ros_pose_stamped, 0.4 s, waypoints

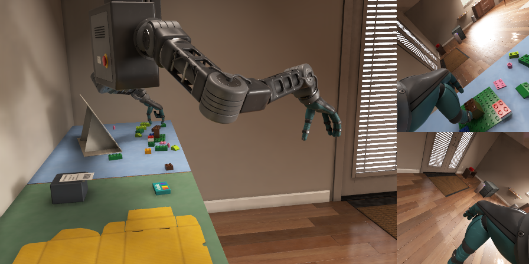R 506 -406 1020, 0 0 -100, 100 0 0, 96, tips 15 -12 123, 21 106 124, 4 106 125, -13 107 122. L 351 714 881, 0 0 -100, -91 41 0, 32, tips 15 -15 124, 15 -79 126, 7 -44 72, -10 -40 63. Base. Camera -384 -1328 1334, 43 87 -23, 89 -45 -3
right_pose: {position: {x: 0.5060, y: -0.4064, z: 1.0197}, orientation: {x: -0.707, y: -0.707, z: 0.000, w: 0.000}}
right_gripper: {position: 0.0960}
right_thumb: {thumb_x: 0.0149, thumb_y: -0.0120, thumb_z: 0.1231}
right_index: {index_x: 0.0211, index_y: 0.1057, index_z: 0.1242}
right_middle: {middle_x: 0.0039, middle_y: 0.1063, middle_z: 0.1253}
right_ring: {ring_x: -0.0125, ring_y: 0.1067, ring_z: 0.1216}
left_pose: {position: {x: 0.3507, y: 0.7143, z: 0.8814}, orientation: {x: -0.545, y: 0.838, z: -0.002, w: 0.002}}
left_gripper: {position: 0.0315}
left_thumb: {thumb_x: 0.0146, thumb_y: -0.0149, thumb_z: 0.1241}
left_index: {index_x: 0.0151, index_y: -0.0791, index_z: 0.1258}
left_middle: {middle_x: 0.0065, middle_y: -0.0437, middle_z: 0.0720}
left_ring: {ring_x: -0.0099, ring_y: -0.0398, ring_z: 0.0634}
base: {forward: 0.0000, left: 0.0000, turn_left: 0.000}

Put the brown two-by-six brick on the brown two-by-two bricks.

right_pose: {position: {x: 0.5060, y: -0.4067, z: 1.0199}, orientation: {x: -0.707, y: -0.707, z: 0.000, w: 0.000}}
left_pose: {position: {x: 0.3452, y: 0.6893, z: 0.9132}, orientation: {x: -0.490, y: 0.872, z: 0.001, w: 0.003}}
left_gripper: {position: 0.0322}
left_thumb: {thumb_x: 0.0147, thumb_y: -0.0142, thumb_z: 0.1241}
left_index: {index_x: 0.0151, index_y: -0.0787, index_z: 0.1248}
left_middle: {middle_x: 0.0065, middle_y: -0.0438, middle_z: 0.0734}
left_ring: {ring_x: -0.0099, ring_y: -0.0403, ring_z: 0.0658}
base: {forward: 0.0000, left: 0.0002, turn_left: 0.000}
